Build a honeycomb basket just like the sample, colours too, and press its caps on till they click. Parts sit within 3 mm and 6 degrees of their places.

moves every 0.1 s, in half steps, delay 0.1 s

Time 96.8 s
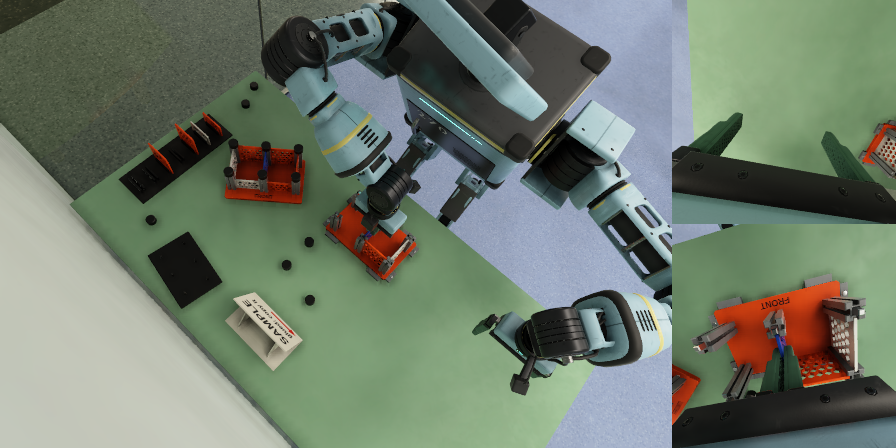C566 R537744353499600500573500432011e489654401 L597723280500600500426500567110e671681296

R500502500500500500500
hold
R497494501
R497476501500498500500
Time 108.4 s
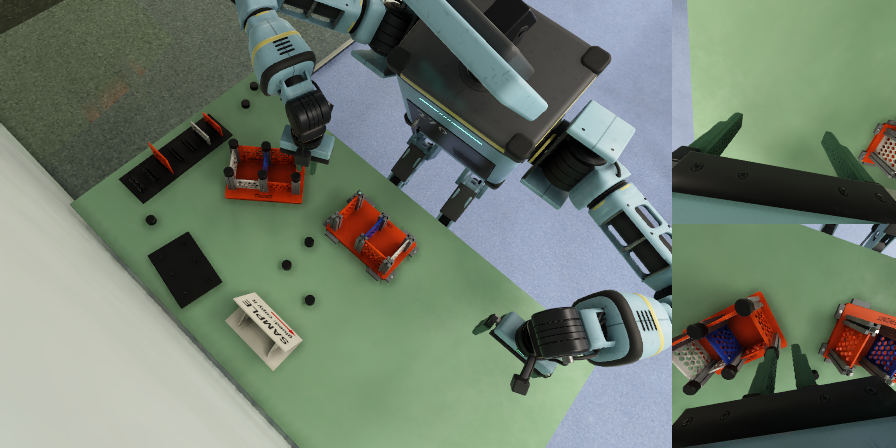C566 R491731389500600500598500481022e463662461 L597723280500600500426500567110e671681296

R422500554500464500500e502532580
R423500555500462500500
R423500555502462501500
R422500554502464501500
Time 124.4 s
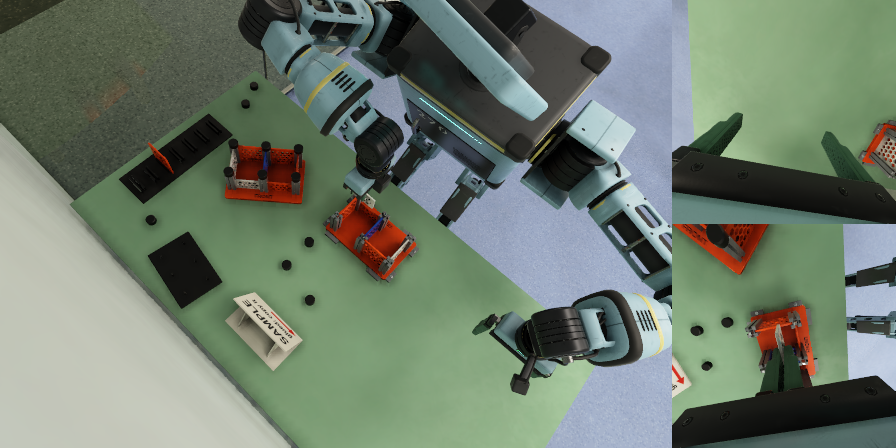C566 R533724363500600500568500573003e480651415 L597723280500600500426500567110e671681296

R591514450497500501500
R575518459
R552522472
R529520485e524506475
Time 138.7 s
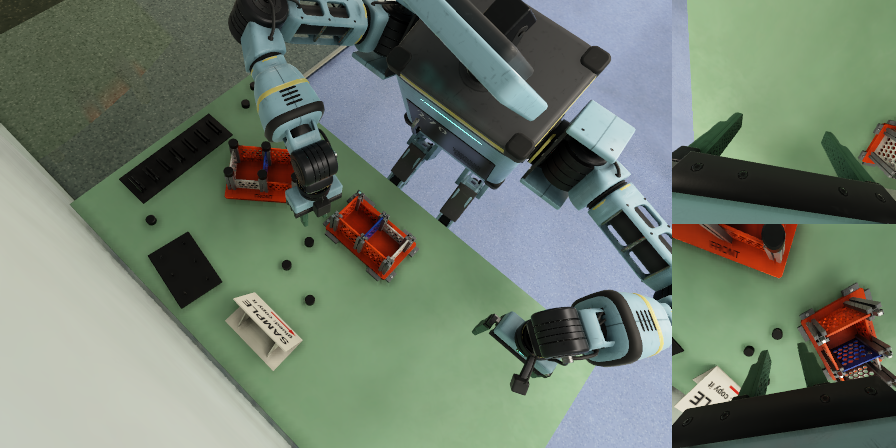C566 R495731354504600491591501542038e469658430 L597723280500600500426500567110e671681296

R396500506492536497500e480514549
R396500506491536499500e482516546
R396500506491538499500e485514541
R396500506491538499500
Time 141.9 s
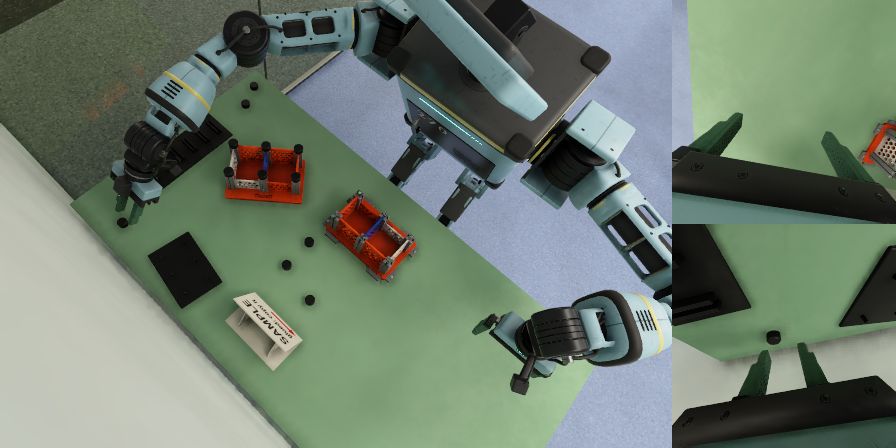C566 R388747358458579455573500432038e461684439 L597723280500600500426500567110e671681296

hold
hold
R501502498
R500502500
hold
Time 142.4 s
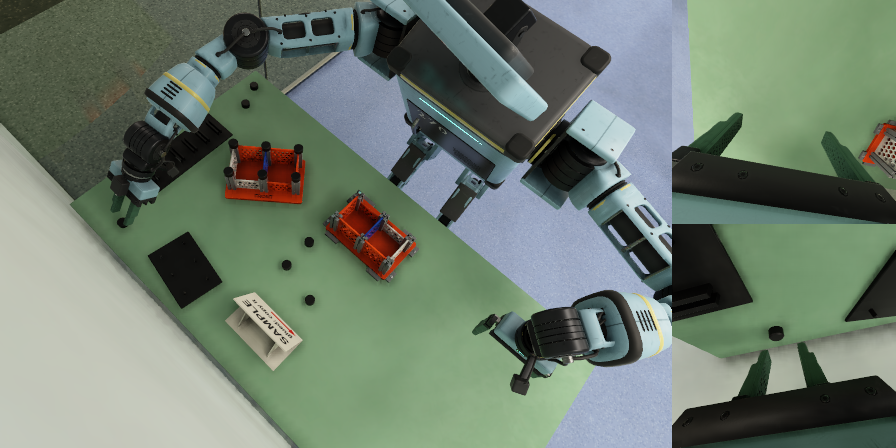C566 R386747358456577453573500432038e461686439 L597723280500600500426500567110e671681296

hold
R489514498
R479528498
R487538498502500501500
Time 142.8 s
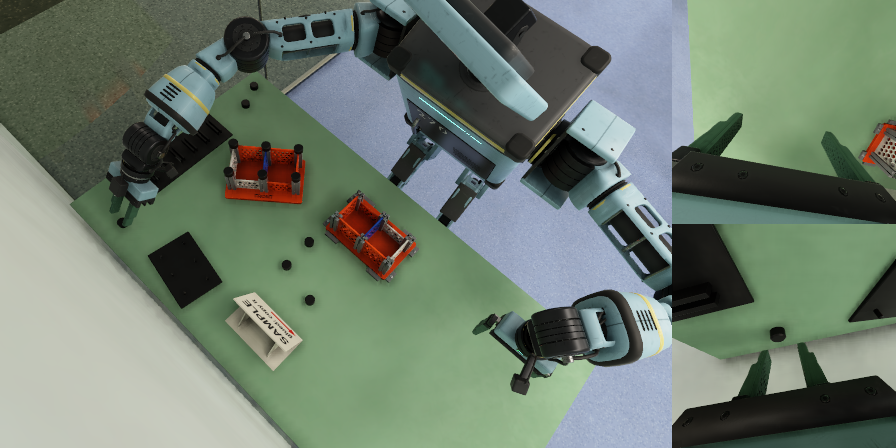C566 R384750358457577453573500432038e461690436 L597723280500600500426500567110e671681296

R494536501
R500522500
hold
hold
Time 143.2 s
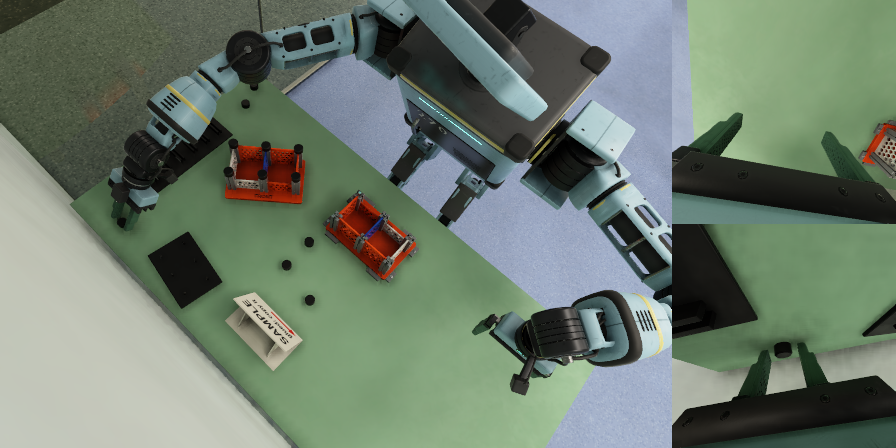C566 R383755358456577453573500432038e462693434 L597723280500600500426500567110e671681296

hold
R499500502500500500462
hold
R500500500
hold
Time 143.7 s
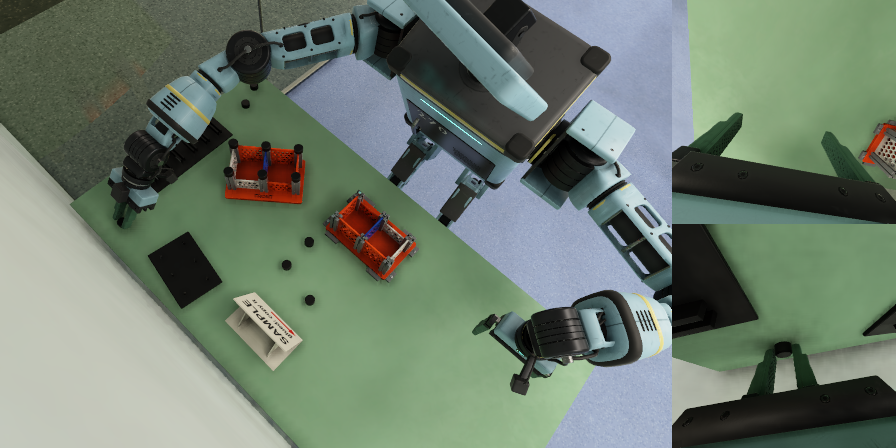C566 R383755358456577453573500432023e462693434 L597723280500600500426500567110e671681296

hold
hold
R501490498500496500500
R504470498500490500500
R513448499500482500500
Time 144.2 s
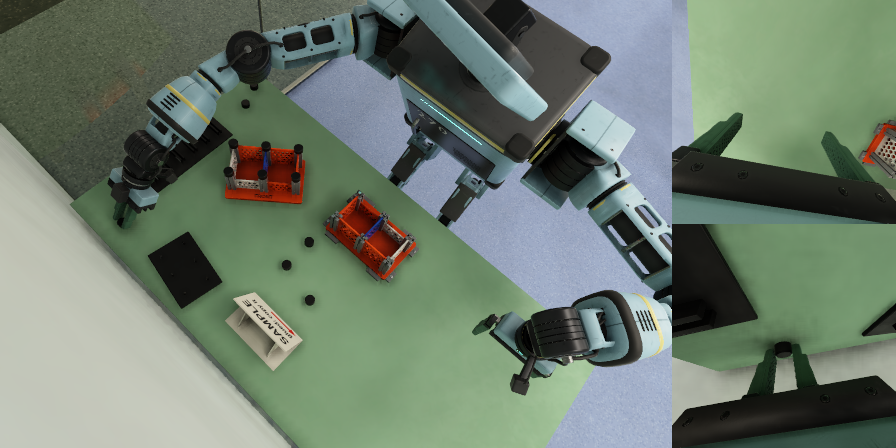C566 R383753358457577452575501434023e462692435 L597723280500600500426500567110e671681296

R533432498500472500500
R552430498498466499500
R567440496499464497500e493462555
R579452497501464498500e497464555
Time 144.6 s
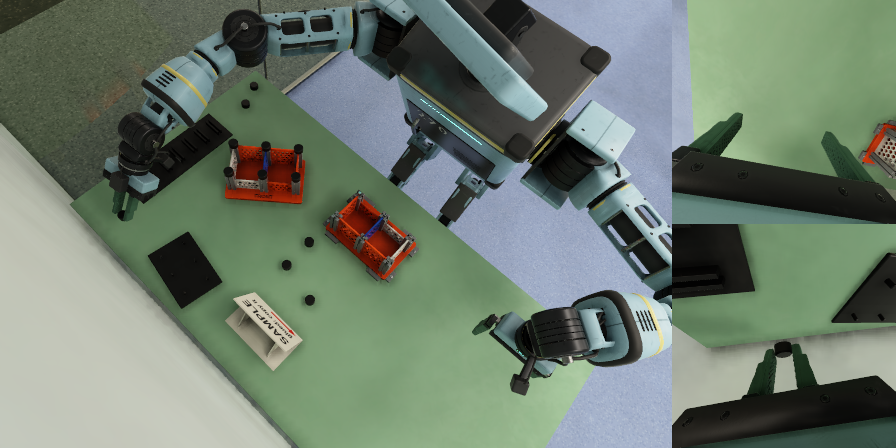C566 R390741357466576445585501448023e460686443 L597723280500600500426500567110e671681296

R586462497500464500500
R590472497500464500500
R593478497499464497500
R595482498499464497500
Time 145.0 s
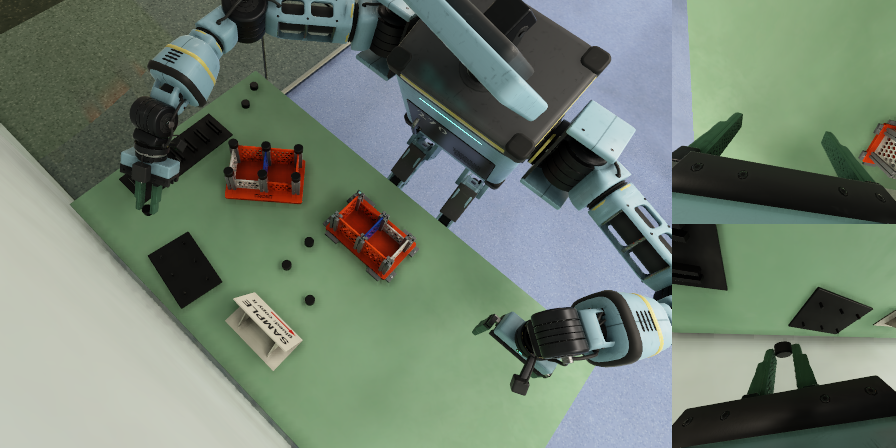C566 R411731357483576438597501476023e459680457 L597723280500600500426500567110e671681296

R597488499501462498500
R597490499501462498500
R595494501501464498500
R595496501498464499500
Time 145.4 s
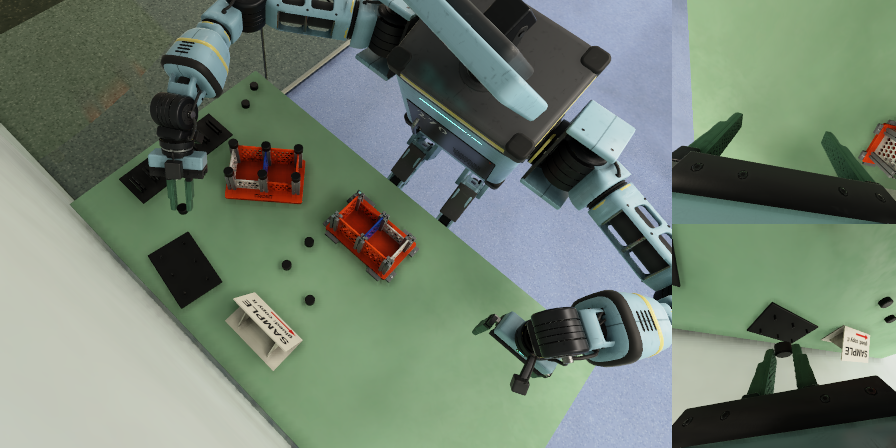C566 R429729357499577436600501500023e459679462 L597723280500600500426500567110e671681296

R595498501498464499500e501498513
R595498501501464498500
R595500501501464498500
R594502502501464498500
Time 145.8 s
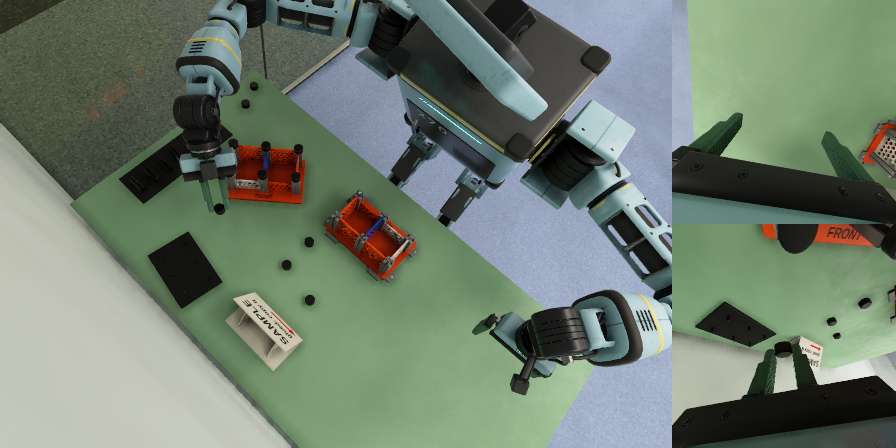C566 R450728357516577438596501527023e460679465 L597723280500600500426500567110e671681296

R593500504500464500500
R594500502498464499500
R594500502498464499500
R593502504501464498500e499494480
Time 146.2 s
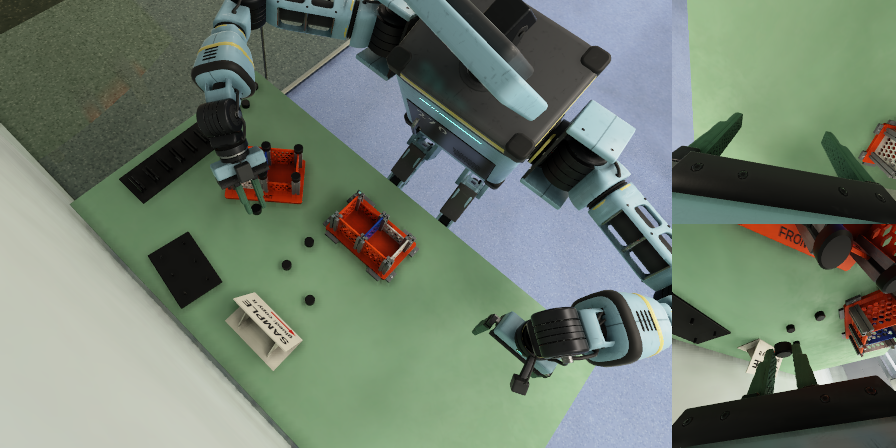C566 R473728357535576446584501555023e459681463 L597723280500600500426500567110e671681296

R593502504501464498500
R593502504500464500500
R593504504500464500500
R592502506500464500500
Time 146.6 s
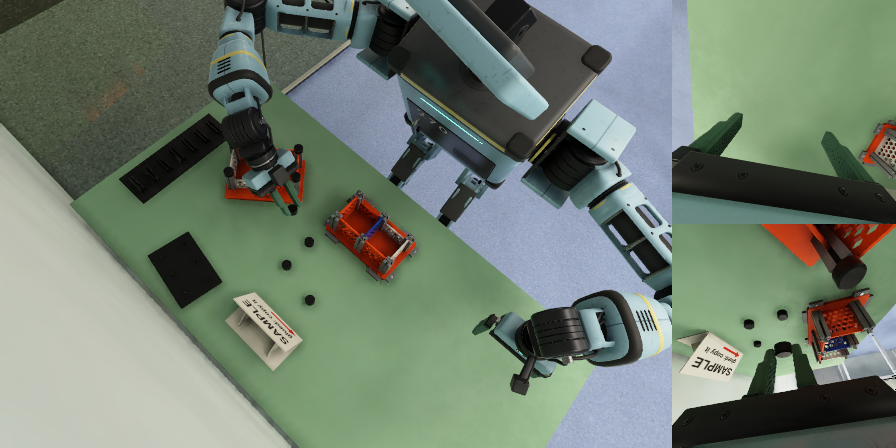C566 R491729358547577456568501573023e459680459 L597723280500600500426500567110e671681296

R592504506501464498500
R582506503499472497500
R561510502e503498471
R538508501500496500500
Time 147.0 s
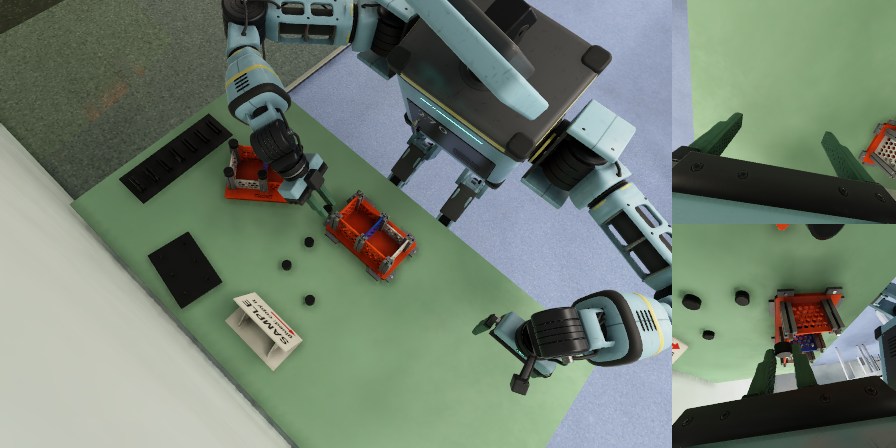C566 R511730359556577469548501588023e459681450 L597723280500600500426500567110e671681296

R514504500
hold
hold
hold
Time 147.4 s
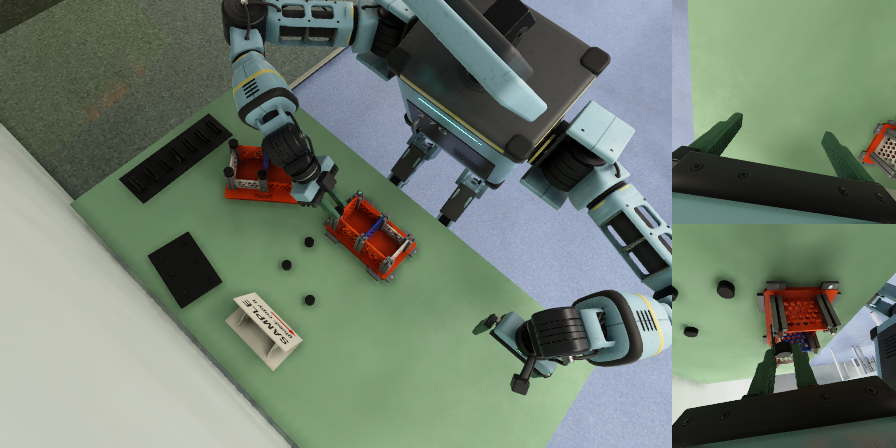C566 R515731359557577470546501589023e459680448 L597723280500600500426500567110e671682296

R500500500
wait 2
R499506502
R499514502501502503500
R499516502
R500514500
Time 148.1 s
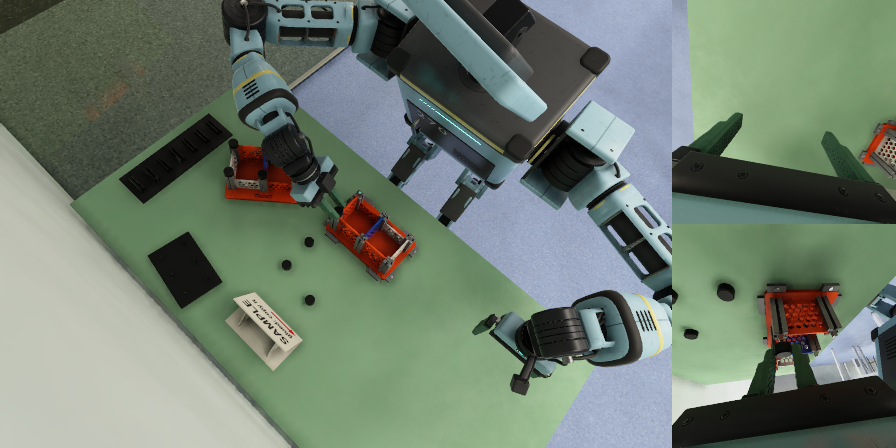C566 R515733359556577470547501588023e459681448 L597723280500600500426500567110e671682296

R500514500
R500514500
R500516500
R500516500
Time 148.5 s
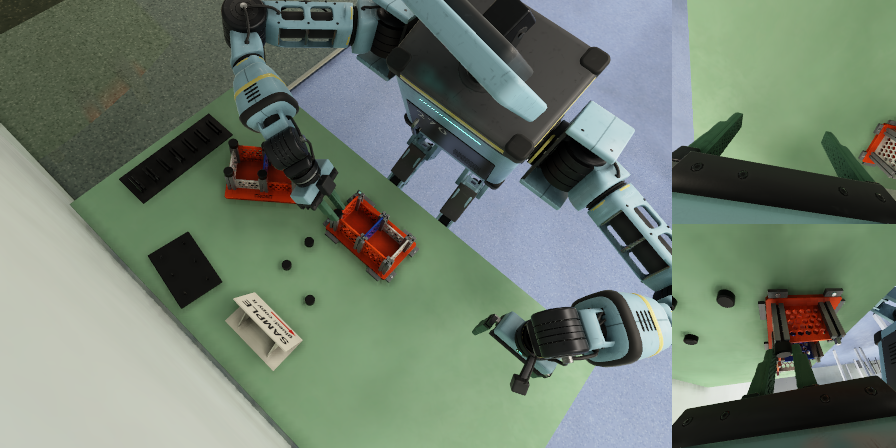C566 R515736359556577469547501588023e459682448 L597723280500600500426500567110e671682296

hold
R502516501
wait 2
R502506501
R502500501
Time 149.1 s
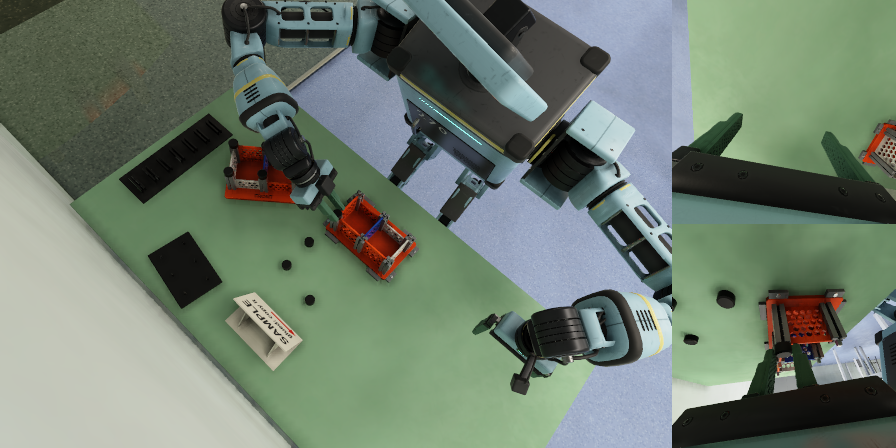C566 R515736359556577469547502588023e459683448 L597723280500600500426500567110e671682296

R502498501
hold
hold
hold
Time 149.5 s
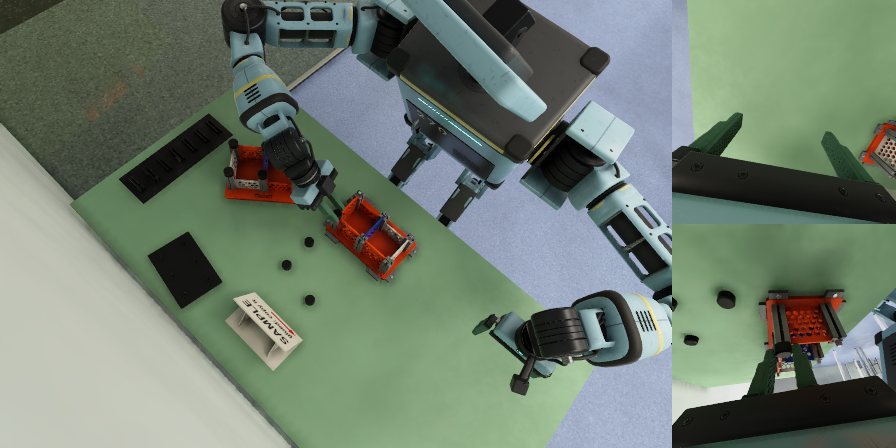C566 R515736359555577469547501588023e459682448 L597723280500600500426500567110e671682296

R502498501501498498515
hold
R500500500500500500500
hold
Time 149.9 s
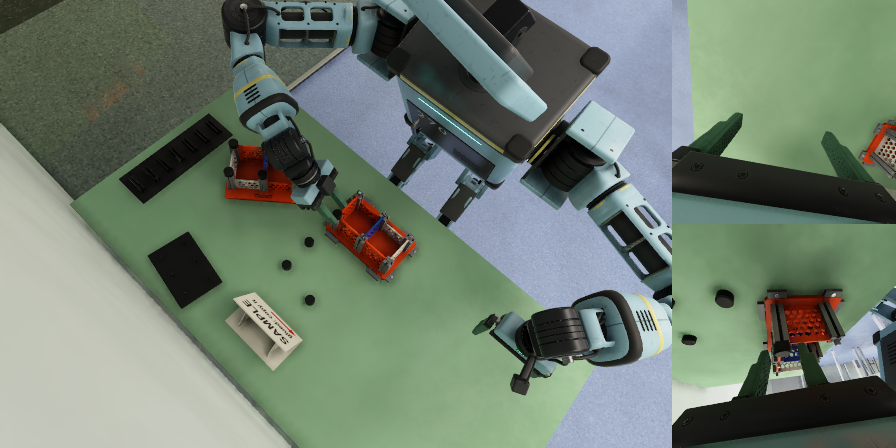C566 R515736359556577470546501589038e459682448 L597723280500600500426500567110e671682296

R497492501501498503500
R497478501503492507500
R494472498507486512500
R487474491508478517500
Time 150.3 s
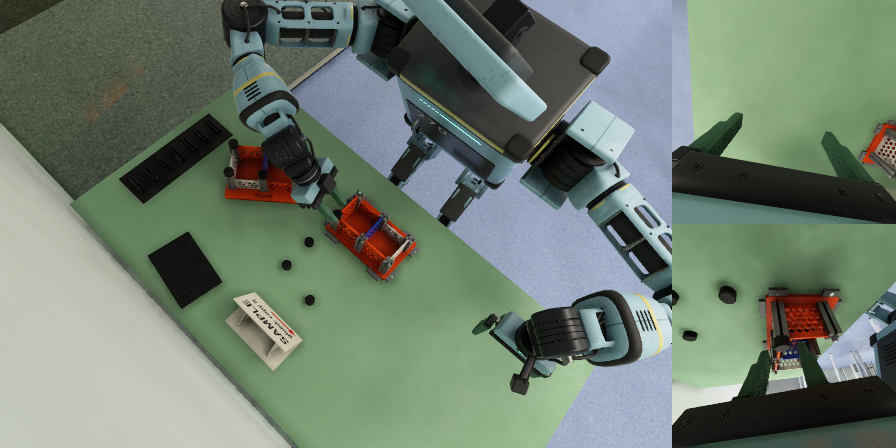C566 R515732359554581475541501591038e460679445 L597723280500600500426500567110e671682296

R478480486507474522500e512468453
R474488481509472523500e514468449
R471498479508472524500e516474446
R469506477506474523500e517482449
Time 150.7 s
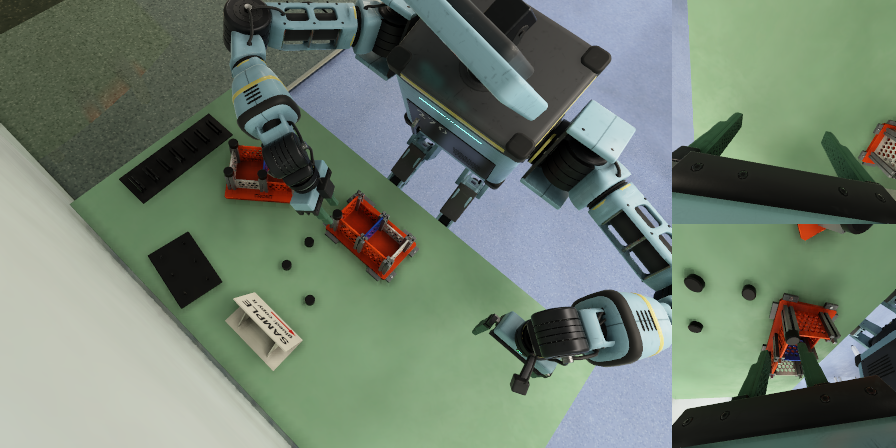C566 R509729356543590490521501598038e463673434 L597724280500600500426500567110e671681296

R471510479503474524500
R474520481501472524500
R477530485501472524500
R482534488501474524500
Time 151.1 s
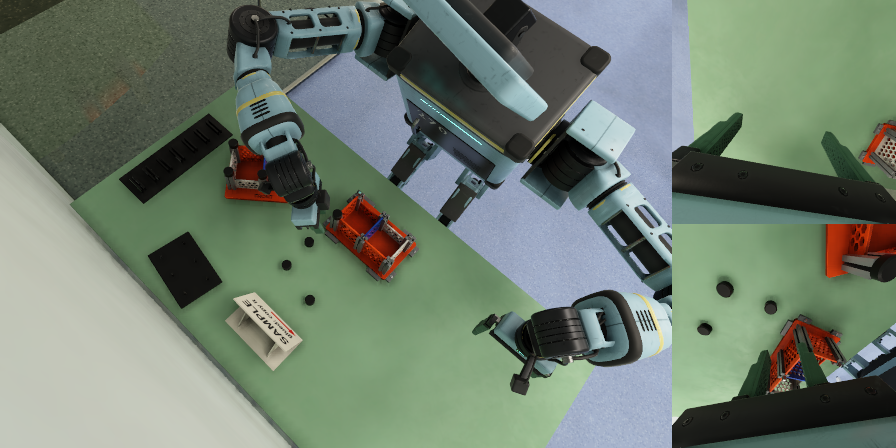C566 R503733351527596499500501600038e466672425 L597723280500600500426500567110e671681296

R485536490498474525500
R487536494498474525500
R491538496496474524500
R491538496495472523500
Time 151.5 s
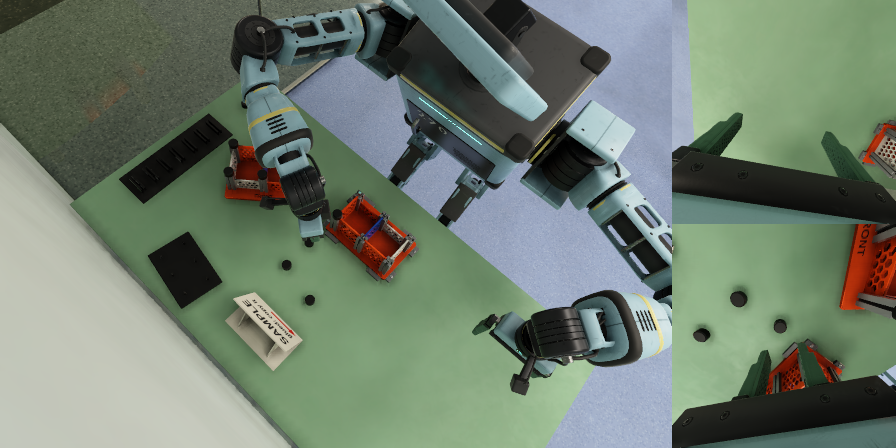C566 R501740350511599502483500599038e468672420 L597723280500600500426500567110e671681296

R494536498495478518500
R498534499
R500526500
R498512499500500500500e502498497
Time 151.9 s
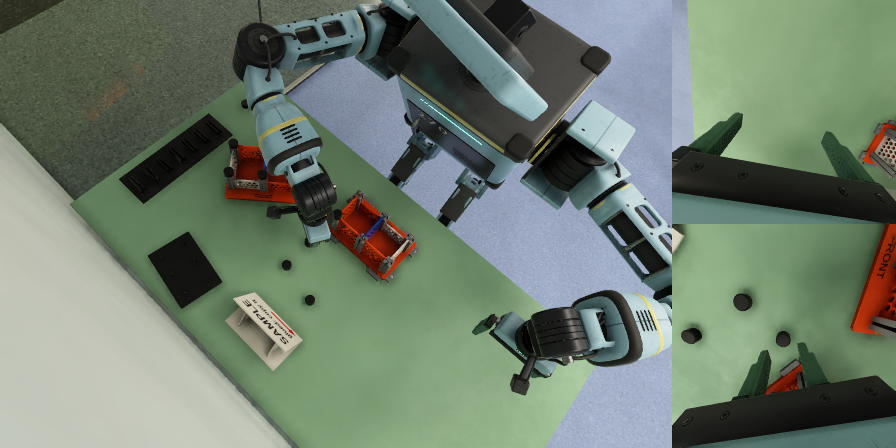C566 R500749349500600500471500596038e470674417 L597723280500600500426500567110e671681296

hold
R500500500
hold
hold
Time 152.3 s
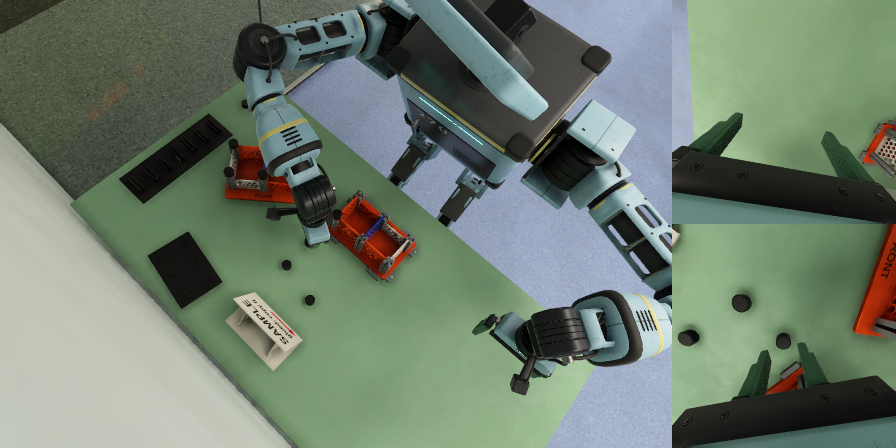C566 R499749349500600500471500596038e470673417 L597723280500600500426500567110e671681296

hold
hold
R497516498
R494532498
R496538499
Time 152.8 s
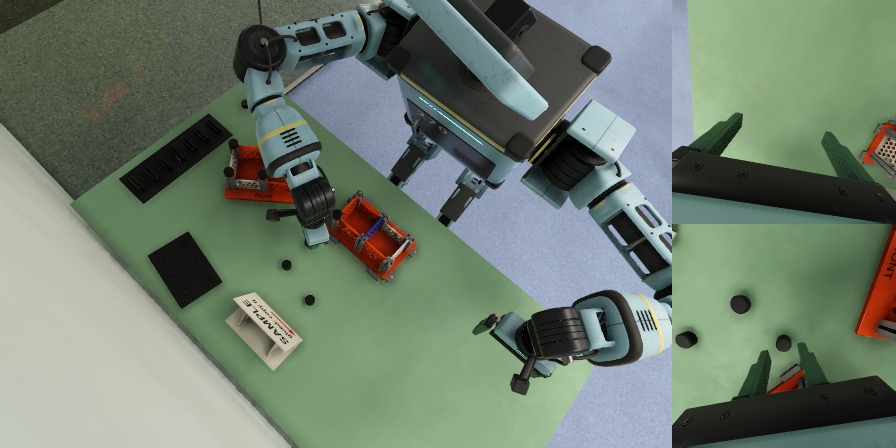C566 R499751349500600500471500596038e470674417 L597723280500600500426500567110e671681296

R497532501
R500520500
hold
hold
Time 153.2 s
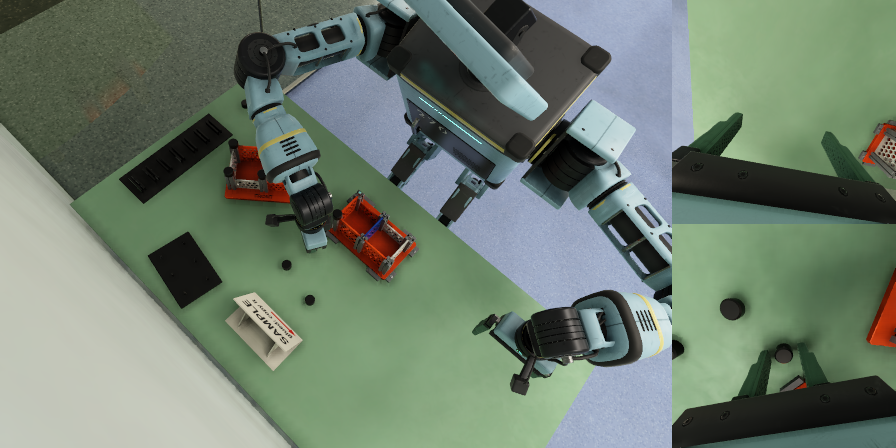C566 R498757349500600500471500596038e470678416 L597723280500600500426500567110e671681296

hold
R500500500500500500462
hold
hold
hold
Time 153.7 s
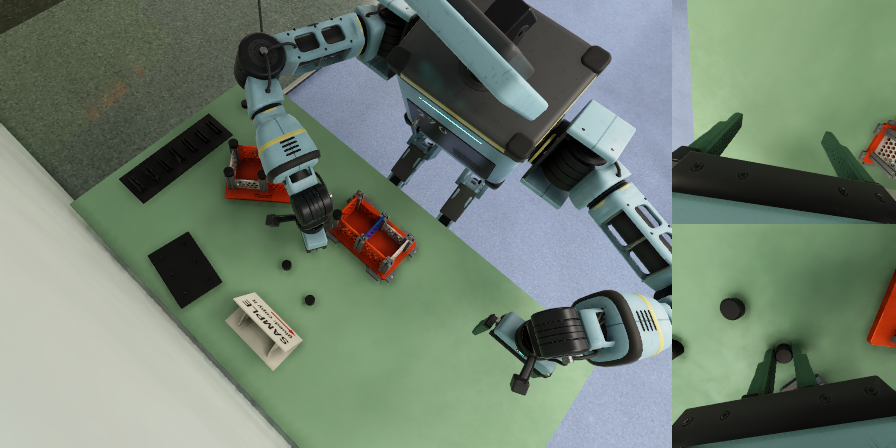C566 R498757349500600500471500596023e470678416 L597723280500600500426500567110e671681296

R500490500
R500474500500504500500
R503452499500508500500
R508430498500512500500
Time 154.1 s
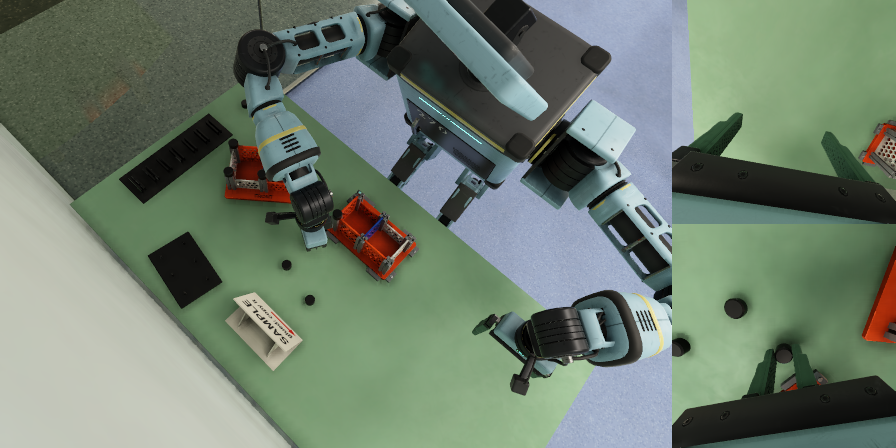C566 R499751349500600500474500596023e470675417 L597723280500600500426500567110e671681296

R521418497500514500500
R538420496502516501500e517448492
R559436494502516501500
R578460491500516500500
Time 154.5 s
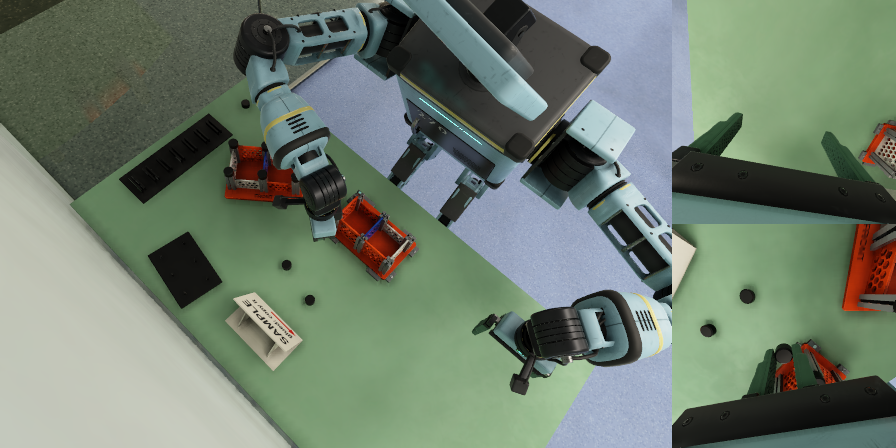C566 R507735348499600500485500599023e473665415 L597723280500600500426500567110e671681296

R588480491500516500500
R588494491500516500500
R575500492500512500500
R557502494
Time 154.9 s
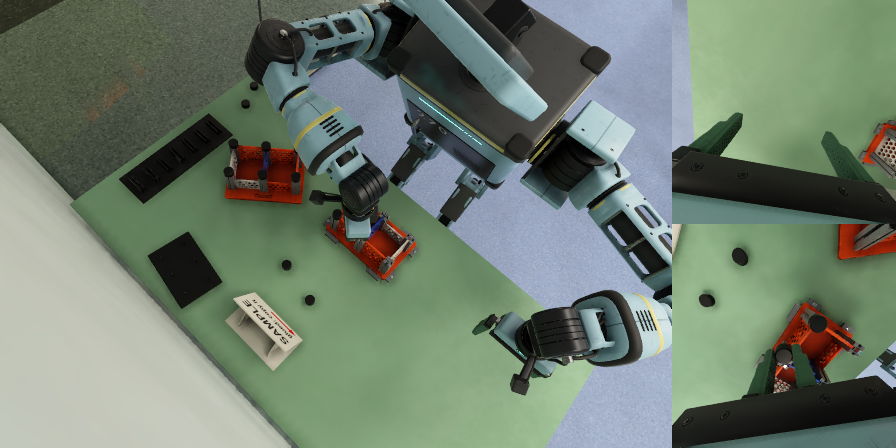C566 R525732346499600500496500600023e480662406 L597723280500600500426500567110e671681296

R534502496
R513504499
R503504499498500499500
R500502500
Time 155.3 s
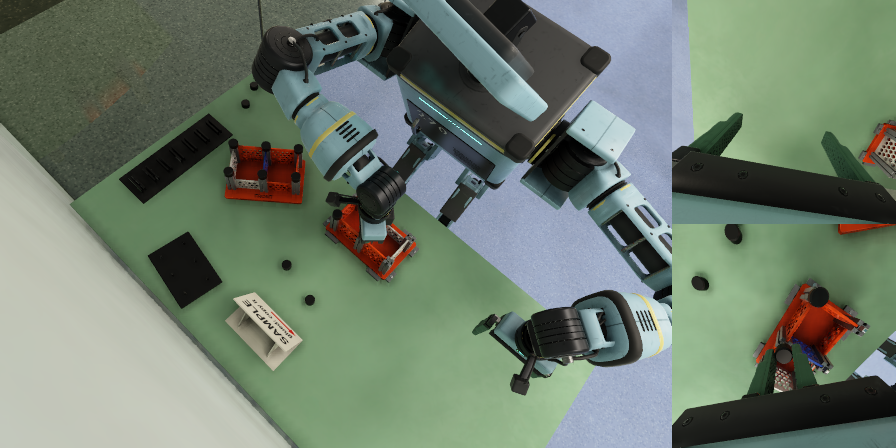C566 R530733346499600500497500600023e482662404 L597723280500600500426500567110e671681296

hold
hold
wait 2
R500506500e503494499
R500512500501500498500
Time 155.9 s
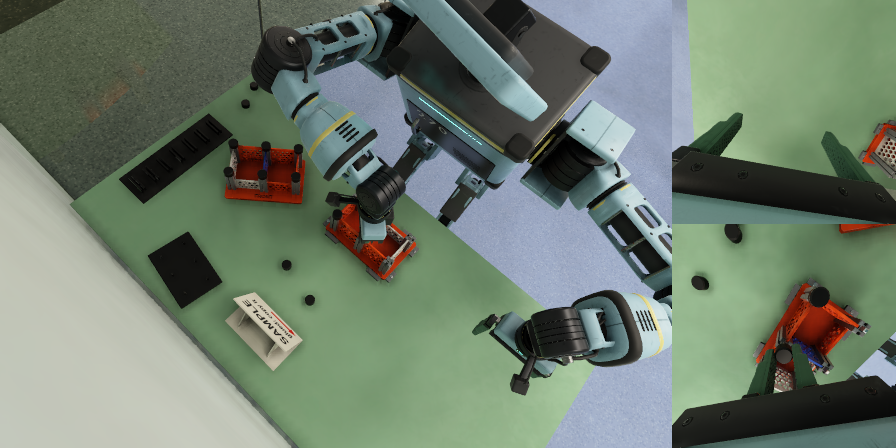C566 R530733346499600499497501600023e482662404 L597723280500600500426500567110e671681296

R500514500
R500516500
R500514500
R500514500
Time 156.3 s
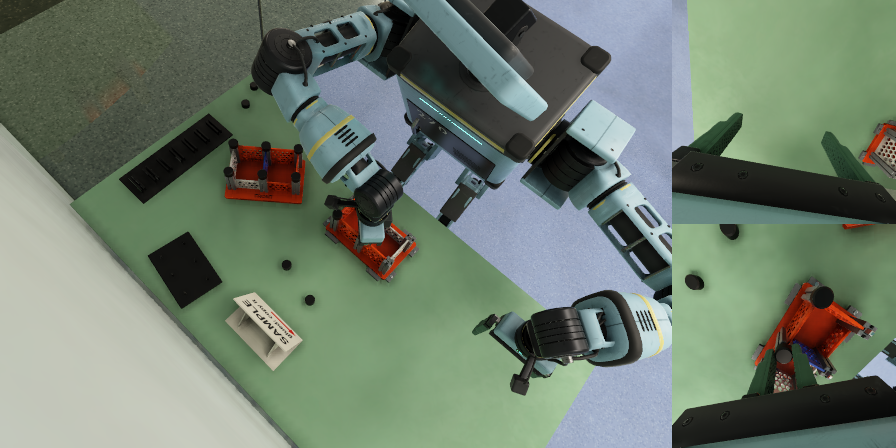C566 R530737346500600500497500600023e482663403 L597723280500600500426500567110e671681296

R500514500
R500516500
R499518502
hold
